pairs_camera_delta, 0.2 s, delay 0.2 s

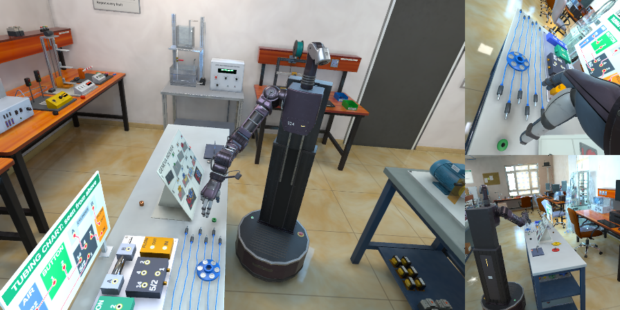R -84 216 1077, -9 86 50, -44 42 -79, 81, tips 13 -11 103, 20 89 104, 6 90 105, -9 34 55, -18 33 50. Base. Camera 868, 9 -86 -51

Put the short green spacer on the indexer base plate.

position x=+1 y=+2 z=+9 rotation rx=+0.0 ry=+0.0 rz=+0.0 grip=-19 thumb thumb_x=+0 thumb_y=+12 thumb_z=+1 index index_x=+0 index_y=-15 index_z=+1 middle middle_x=+0 middle_y=-13 middle_z=+0 ring ring_x=+0 ring_y=+0 ring_z=+0 little little_x=+0 little_y=+0 little_z=+0 | base forward=+0 left=+0 turn_left=+0.0
